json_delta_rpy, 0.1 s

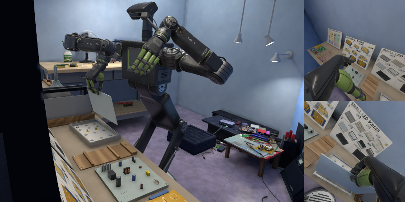R 404 38 222, -18 3 -98, 97 -16 -19, 0, tips 15 41 125, 23 53 126, 7 53 124, -10 43 56, -22 42 51. L 438 329 387, 35 -42 -84, -76 -65 1, 96, tips 15 12 123, 21 -106 124, 4 -106 125, -13 -107 122, -28 -104 102. Base. Camera 1064 946 513, -73 -62 -29, -66 75 5

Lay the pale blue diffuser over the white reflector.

{"right": {"position": {"x": 0.8, "y": 1.0, "z": -7.9}, "rotation": {"roll": -0.1, "pitch": 0.1, "yaw": -0.4}}}
